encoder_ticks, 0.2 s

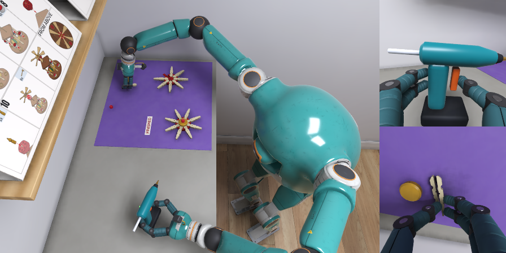R joints 95 106 -81 76 -75 68 92, 503 -629 34, 22 -7 -97, 17 98 -4, 1, tips 0 -10 146, 12 9 147, -12 8 147. L joints 133 61 -130 111 -54 -42 -109, 630 28 115, 67 -74 -8, -74 -67 -1, 46, tips 0 33 146, 12 -30 147, -12 -31 146. Torso joints 381. Base. Camera 633 372 1067, -24 -52 -82, -90 43 -1
3129,3254,1130,2911,1199,2818,3097,1,0,-10,146,12,9,147,-12,8,147,3565,2741,568,3310,1439,1566,805,46,0,33,146,12,-30,147,-12,-31,146,381,0,0,2048

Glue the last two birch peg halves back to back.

3123,3253,1128,2904,1202,2813,3088,0,0,-4,144,12,3,145,-12,4,145,3566,2742,568,3311,1439,1566,805,31,0,27,145,12,-25,146,-12,-27,146,381,0,0,2048
